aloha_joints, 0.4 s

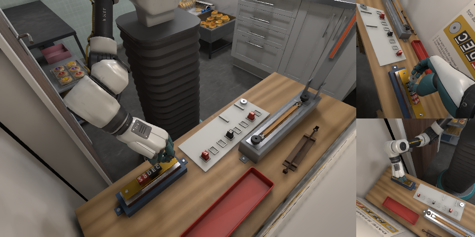R joints 35 27 85 51 -93 -40, 556 -330 115, -1 0 -100, 70 71 -1, 20, tips 16 31 124, 24 67 125, 6 64 126, -10 43 56, -22 42 51. Torso joints 396. Base. Camera 837 -406 551, -60 32 -73, 54 84 -8
[0.611, 0.464, 1.481, 0.898, -1.621, -0.701, 0.20, 0.016, 0.031, 0.124, 0.024, 0.067, 0.125, 0.006, 0.064, 0.126, -0.010, 0.043, 0.056, -0.022, 0.042, 0.051, 0.396, 0.000, 0.000, 0.000]

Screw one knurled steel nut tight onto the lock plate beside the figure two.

[0.602, 0.457, 1.515, 0.888, -1.632, -0.682, 0.05, 0.014, 0.042, 0.121, 0.024, 0.065, 0.125, 0.006, 0.054, 0.122, -0.010, 0.043, 0.056, -0.021, 0.041, 0.052, 0.396, 0.037, -0.067, -0.066]
